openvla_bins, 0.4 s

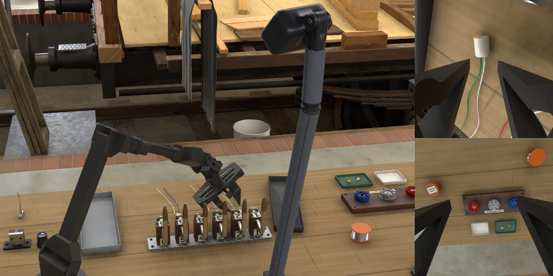R 579 -48 1640, 0 91 41, -99 6 -14, 66. L 72 189 1813, 44 66 61, -77 63 -12, 28. Camera 981, 1 -90 -43

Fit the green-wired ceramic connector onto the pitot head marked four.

128 128 128 128 128 128 255 126 127 126 127 127 116 105
